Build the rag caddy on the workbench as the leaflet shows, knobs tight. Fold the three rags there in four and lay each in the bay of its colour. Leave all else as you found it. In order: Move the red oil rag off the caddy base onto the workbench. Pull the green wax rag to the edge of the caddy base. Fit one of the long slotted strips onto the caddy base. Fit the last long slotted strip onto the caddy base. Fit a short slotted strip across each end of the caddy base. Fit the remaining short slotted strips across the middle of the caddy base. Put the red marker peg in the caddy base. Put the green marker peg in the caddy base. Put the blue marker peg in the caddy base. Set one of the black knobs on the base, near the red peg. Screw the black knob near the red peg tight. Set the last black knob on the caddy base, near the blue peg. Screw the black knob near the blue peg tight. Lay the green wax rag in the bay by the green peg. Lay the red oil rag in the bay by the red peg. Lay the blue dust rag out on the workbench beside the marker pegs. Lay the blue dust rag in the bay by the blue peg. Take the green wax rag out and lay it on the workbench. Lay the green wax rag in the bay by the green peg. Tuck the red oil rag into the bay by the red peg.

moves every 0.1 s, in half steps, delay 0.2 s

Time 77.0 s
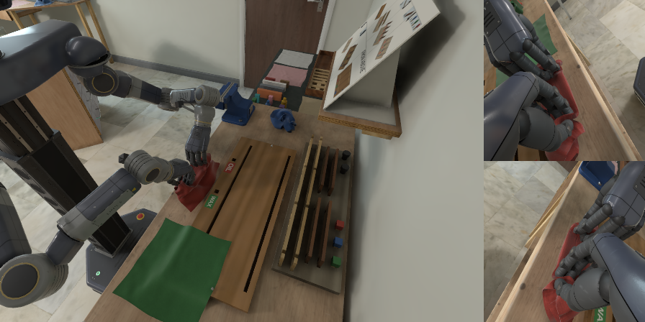C548 R448661373500600499537501593001t517545621i521560625m504561624r487558622l472560609e398626287 L460661402500600501531499595002t514457622i521442624m504439624r488443622l472441609e423644473

R522464490e514478505 L521464492
R522464490e514478505 L519462490
R522464490e514478505 L519462490
R522462490e515480508 L521464492
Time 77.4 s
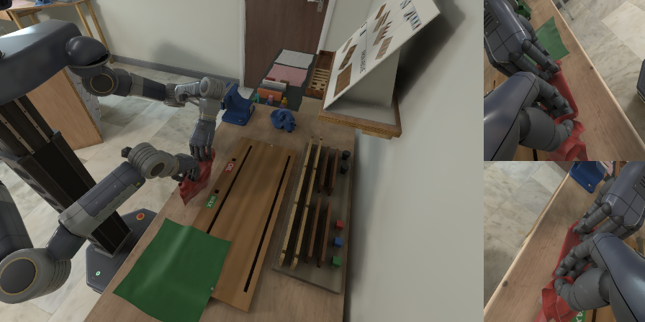C548 R453654372500600499537501593001t517545621i521560625m504561624r487558622l472560609e400623287 L464654400500600501531499595002t514457622i521442624m504439624r488443622l472441609e428639472

R522462490e513476506 L521464492
R522464490 L519462490
R522462490 L519462490
R519466490 L521466492
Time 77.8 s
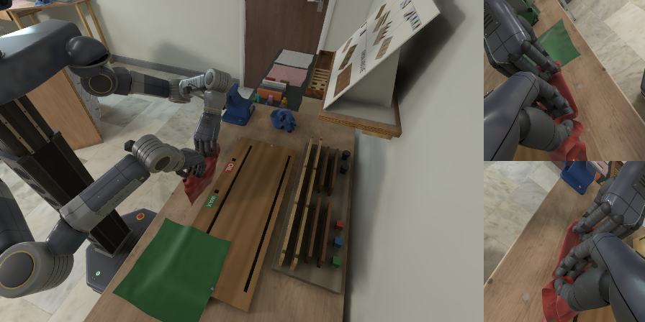C548 R459645369500600499538501593001t517545621i521560625m504561624r487558622l472560609e404616289 L470645398499600501531499595002t514457622i521442624m504439624r488443622l472441609e436631469

R515472492 L515474492
R510482495 L510482495
R503490497 L503488497
hold
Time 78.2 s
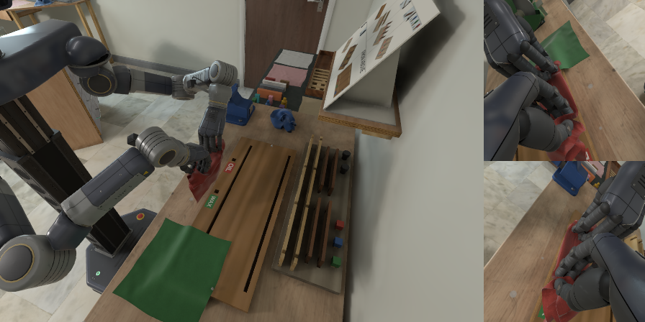C548 R463639368499600499537501593001t517545621i521560625m504561624r487558622l472560609e406613290 L474639396500600501531499595002t514457622i521442624m504439624r488443622l472441609e440627467

hold
hold
L497500500
hold
hold
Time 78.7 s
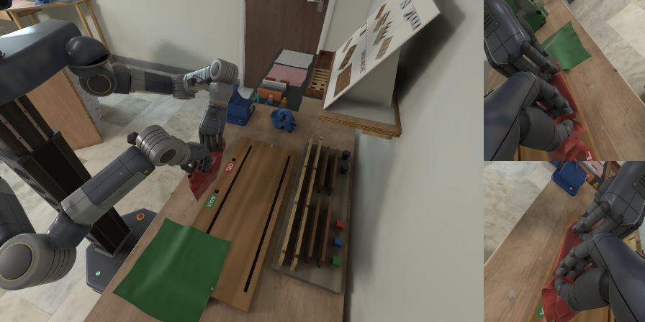C548 R464639368500600499538501593001t517545621i521560625m504561624r487558622l472560609e406612290 L474639396500600501531499595002t514457622i521442624m504439624r488443622l472441609e440626467

hold
R507502495 L507500495
R518502492 L518500492e511486494
R528502487 L528502487
R536500484 L536502484
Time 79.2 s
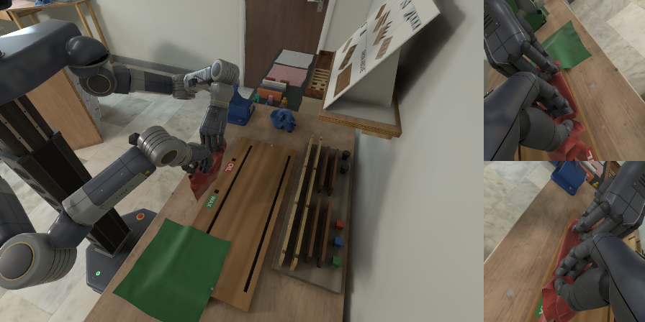C548 R466640367500600499538501593001t517545621i521560625m504561624r487558622l472560609e407612291 L476639396499600501531499595002t514457622i521442624m504439624r488443622l472441609e441625466

R539502484 L537502482499500499500
R539502484501500499500e512492516 L537500482
R537502482e512486513 L537502485
R536504484 L537504485
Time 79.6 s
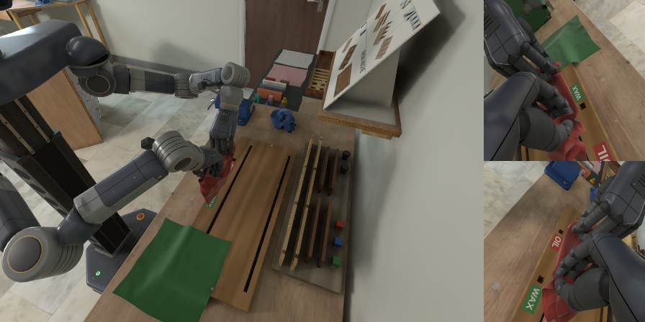C548 R473640364499600499537501593001t517545621i521560625m504560624r487558622l472560609e408612293 L484640393499600500531500595002t514457622i521442624m504439624r488443622l472441609e444623463

R535508485 L536508484500498497500
R535514485 L535514485
R533520487 L530520487
R530524487 L529524488
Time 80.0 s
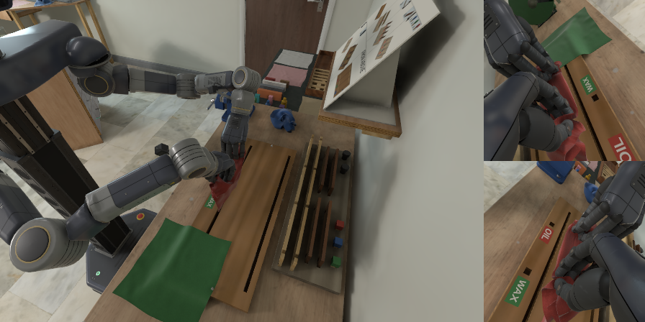C548 R483642360500600500537500593001t517545621i521560625m504560624r487558622l472560609e412610298 L494642389500600500530500595002t514457622i521442624m504439624r488443622l472441609e449619456

R528526487 L529526488
R526528489 L528526487
R526528489 L526528486
R526528489 L526528489
